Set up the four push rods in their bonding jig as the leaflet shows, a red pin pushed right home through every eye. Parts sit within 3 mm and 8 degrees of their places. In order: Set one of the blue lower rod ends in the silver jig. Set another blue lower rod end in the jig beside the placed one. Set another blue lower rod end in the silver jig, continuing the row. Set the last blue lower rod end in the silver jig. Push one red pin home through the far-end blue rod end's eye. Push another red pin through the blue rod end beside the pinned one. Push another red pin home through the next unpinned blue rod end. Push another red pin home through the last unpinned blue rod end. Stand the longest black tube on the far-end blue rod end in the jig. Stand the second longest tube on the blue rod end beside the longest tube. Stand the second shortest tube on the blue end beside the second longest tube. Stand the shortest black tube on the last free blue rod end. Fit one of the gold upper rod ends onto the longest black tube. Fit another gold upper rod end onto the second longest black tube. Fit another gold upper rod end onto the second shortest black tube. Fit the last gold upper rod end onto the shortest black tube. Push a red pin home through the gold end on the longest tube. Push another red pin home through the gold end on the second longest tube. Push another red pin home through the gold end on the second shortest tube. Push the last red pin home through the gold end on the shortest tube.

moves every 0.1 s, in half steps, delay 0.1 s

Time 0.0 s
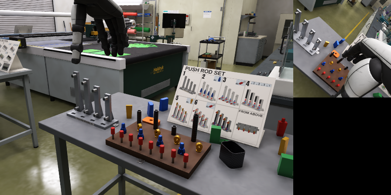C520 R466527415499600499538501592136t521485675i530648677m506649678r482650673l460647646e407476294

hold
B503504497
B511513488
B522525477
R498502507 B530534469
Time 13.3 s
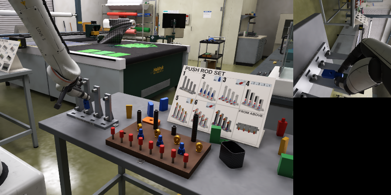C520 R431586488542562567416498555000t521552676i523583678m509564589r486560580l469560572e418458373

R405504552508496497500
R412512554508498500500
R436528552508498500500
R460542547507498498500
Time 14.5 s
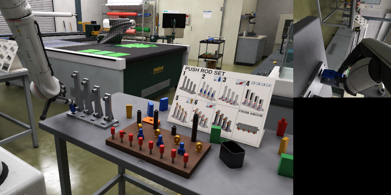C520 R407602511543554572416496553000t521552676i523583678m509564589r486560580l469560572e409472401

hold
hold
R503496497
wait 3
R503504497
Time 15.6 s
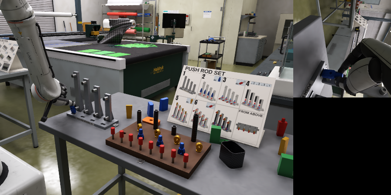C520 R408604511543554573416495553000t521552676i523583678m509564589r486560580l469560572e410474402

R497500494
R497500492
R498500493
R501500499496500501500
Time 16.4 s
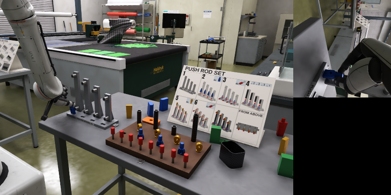C520 R408605511541560569416495554000t521552676i523583678m509564589r486560580l469560572e410473402

R509494508483500512500
R507496504489500509500
R504498501492500506500
hold
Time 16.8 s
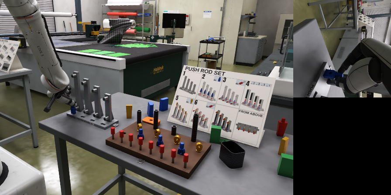C520 R409606513536570562416496554000t521552676i523583678m509564589r486560580l469560572e412472401

R501496499
hold
hold
Rt502510497i502490497r500501499
R500498497500498500500t501503499i501497499
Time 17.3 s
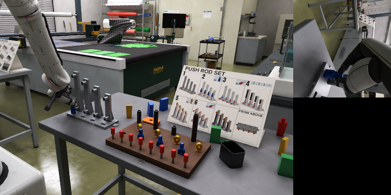C520 R409606513536571561416496554000t521552676i523583678m509564589r486560580l469560572e412472401

Rt500499500i500501500r500499500
Ri499501500r500499500
Rt499498500i499502500
Rt500498500i500502500
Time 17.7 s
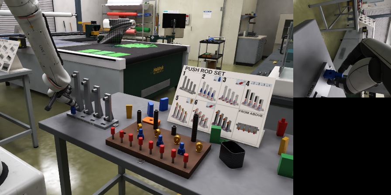C520 R409606513535571561416496554003t521550677i522584678m509564589r486560580l469560572e413472401

Rt500494500i499506500m500499502r500500502l500499502
R497492492t500489500i499510500m500500503r500499505
R487476476t500487500i499512500m500499510l501497507
R481460459m500499506r500498509l501499504
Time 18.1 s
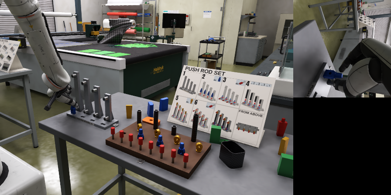C520 R409605512535571561416496554016t521541677i522593678m509563592r486559583l468558574e413472400

R487452448500502500500m500497507l501498507
R506460442500502500500m500498506r499499506l501499506
R542476437l501498504
R571490438499500499500r500500503l500500502
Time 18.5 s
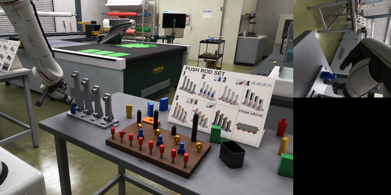C520 R408596501536570561416495554024t521534677i521599678m509560602r486557592l470556583e411464389

R587496439m499501502l500500501
R588498441499500499500r500500501
R590500439m500501502
R590500439m500501502
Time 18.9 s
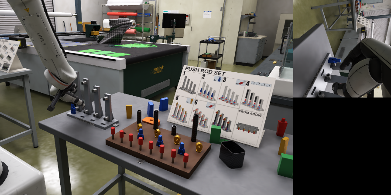C520 R426595488535570562415496553025t521534677i522600678m509561604r486557594l469555584e417461381

R591500438497502497500m500501501
R591498441
R590498442497502497500
R591500444
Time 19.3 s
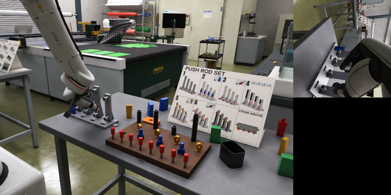C520 R444595475536570562415496553025t521534677i522600678m509561605r486557594l469555584e424459374

R594500446497502497500
R597500449
R597498452497502497500
R595498453
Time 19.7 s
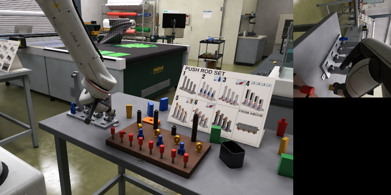C520 R464595464536570562415497553025t521534677i522600678m509561605r486557594l469555584e431460370

R600498455499502496500
R600500455
R596498456
R586498461497502497500
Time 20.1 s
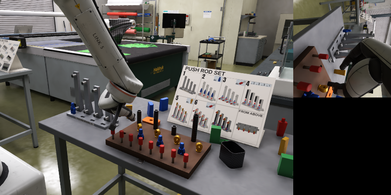C520 R485594454537569562415498553025t521534677i522600678m509561605r486557594l469555584e440462367

R570498468
R546500478
R522500488
hold
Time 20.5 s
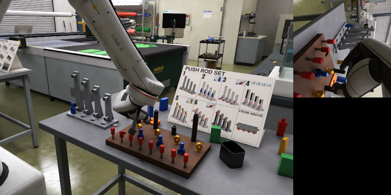C520 R498594448538570561415499553025t521534677i522600678m509561605r486557594l469555584e447464365

R500498500
hold
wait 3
R497500500
hold
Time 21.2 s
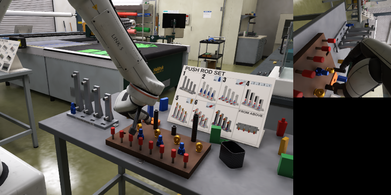C520 R498594448538570561416500554025t521534677i522600678m509561605r486557594l469555584e447464365

hold
hold
R499518499t501505500i500494500
R499538499
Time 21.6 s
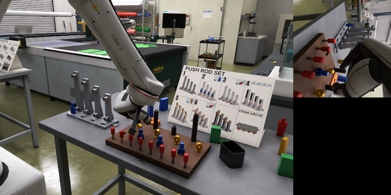C520 R498594449538570561416500554025t521534677i522599678m509561605r486557594l469555584e447464365

R499544499t500505500i500493500
R499538499t500504500i500493500
R499532499t500504500i500493500
R499526499t500504500i501493500
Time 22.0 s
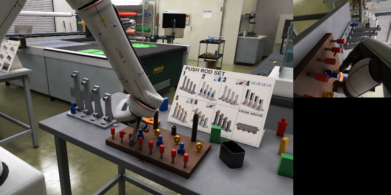C520 R498604448538570561416500554014t522541677i522590679m509561605r486557594l469555584e453468368

R499514499t500504500i501493500
Rt500505500i501493500
Rt499505500i500493500
Rt499505500i500493499
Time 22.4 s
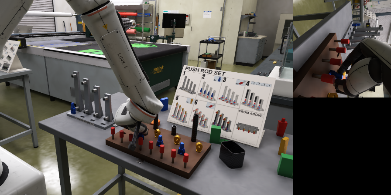C520 R498607449538570561416500554004t522546677i523582679m509562605r486557594l469555584e455470370

Rt500501500i500496499
Rt501506498i502492497m500500498r500500498l501500499
Rt501512496i502487495m500499495r500500496l501501496
Rt501515495i502485494r500500496
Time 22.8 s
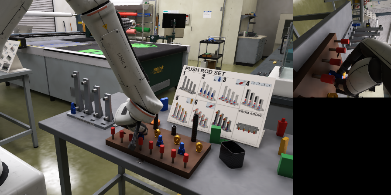C520 R498606449538570561416500554002t522547677i523580679m509562604r486557593l470556584e455470370

Ri502485495m500500495r500500496l501501496
Rm500500495r500500496l501501497
Rr500501496l501501497
Rt501513496m500500496r500501496l500501497
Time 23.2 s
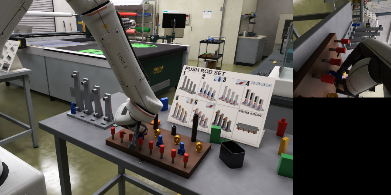C520 R498607449538570561416500554001t522548676i523579679m509561597r486557587l470557578e455470370

Rm500500496r500501496l500501497
R499496499
R499484499m500501496r500501496l500501497
R499470499
